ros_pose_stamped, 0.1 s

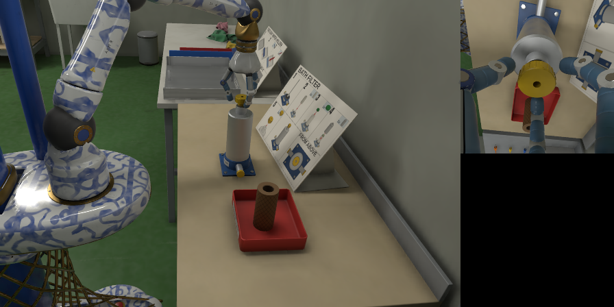R 514 202 248, 1 0 -100, 92 -38 1, 57, tips 0 -36 146, 31 19 146, -32 19 147. Base. Camera 271 -787 691, 18 82 -54, 98 -18 6
pose: {position: {x: 0.5142, y: 0.2017, z: 0.2484}, orientation: {x: 0.831, y: 0.556, z: 0.004, w: 0.002}}
gripper: {position: 0.0571}
thumb: {thumb_x: 0.0000, thumb_y: -0.0362, thumb_z: 0.1465}
index: {index_x: 0.0313, index_y: 0.0187, index_z: 0.1464}
middle: {middle_x: -0.0320, middle_y: 0.0186, middle_z: 0.1465}
base: {forward: 0.0000, left: 0.0000, turn_left: 0.000}

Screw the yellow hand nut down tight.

pose: {position: {x: 0.5141, y: 0.2015, z: 0.2479}, orientation: {x: 0.672, y: 0.741, z: 0.001, w: 0.003}}
gripper: {position: 0.0570}
thumb: {thumb_x: 0.0000, thumb_y: -0.0366, thumb_z: 0.1464}
index: {index_x: 0.0318, index_y: 0.0183, index_z: 0.1465}
middle: {middle_x: -0.0327, middle_y: 0.0193, middle_z: 0.1462}
